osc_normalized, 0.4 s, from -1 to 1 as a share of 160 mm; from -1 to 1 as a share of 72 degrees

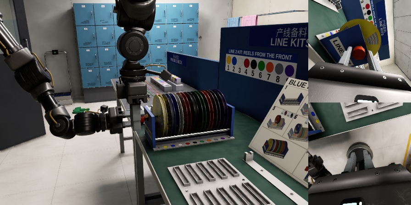R 457 -239 177, -1 0 -100, -26 -96 0, 24. L 580 -12 102, 97 -25 0, -14 -52 84, 46. Base. Camera 210 -798 413, 46 84 -28, 87 -49 -3

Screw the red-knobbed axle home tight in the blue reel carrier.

[0.000, 0.000, 0.000, 0.000, 0.000, 0.000, 0.57, 0.001, 0.000, -0.005, -0.635, 0.168, -0.001, 0.16, 0.000, 0.000, 0.000]
